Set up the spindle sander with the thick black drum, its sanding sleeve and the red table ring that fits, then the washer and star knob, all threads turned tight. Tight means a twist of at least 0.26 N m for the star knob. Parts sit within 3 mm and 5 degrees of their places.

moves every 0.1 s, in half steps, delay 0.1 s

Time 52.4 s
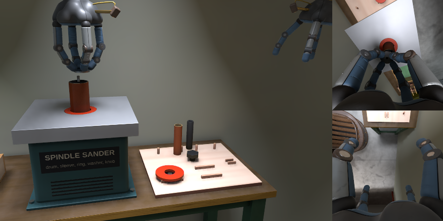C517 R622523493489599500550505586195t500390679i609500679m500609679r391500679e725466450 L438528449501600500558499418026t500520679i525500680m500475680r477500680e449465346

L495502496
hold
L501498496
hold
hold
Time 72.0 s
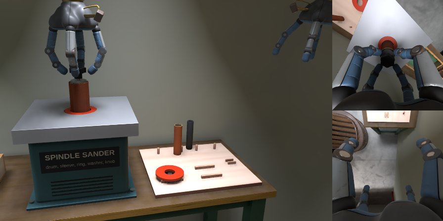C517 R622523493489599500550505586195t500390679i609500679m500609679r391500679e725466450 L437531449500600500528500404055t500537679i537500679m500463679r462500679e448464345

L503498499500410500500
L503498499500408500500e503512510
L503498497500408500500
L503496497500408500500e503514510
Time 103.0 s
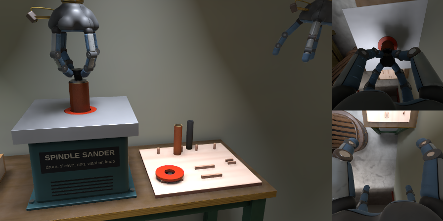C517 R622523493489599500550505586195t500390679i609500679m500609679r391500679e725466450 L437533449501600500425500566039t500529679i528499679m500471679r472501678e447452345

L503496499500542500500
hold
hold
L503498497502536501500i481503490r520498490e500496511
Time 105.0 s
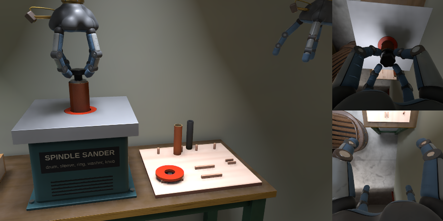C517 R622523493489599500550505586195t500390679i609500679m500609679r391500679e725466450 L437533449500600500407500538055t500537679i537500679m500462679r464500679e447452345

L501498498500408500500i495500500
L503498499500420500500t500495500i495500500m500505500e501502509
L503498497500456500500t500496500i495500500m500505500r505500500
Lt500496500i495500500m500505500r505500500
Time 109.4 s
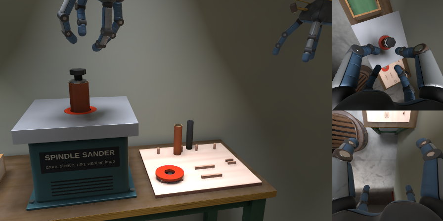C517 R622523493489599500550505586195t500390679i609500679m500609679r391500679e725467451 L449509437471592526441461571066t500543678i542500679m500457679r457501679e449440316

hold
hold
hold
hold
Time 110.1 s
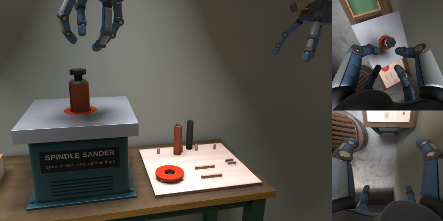C517 R622523493489599500550505586195t500390679i609500679m500609679r391500679e725467451 L449509437471592526441462571066t500543678i542500679m500457679r457501679e449440316

done
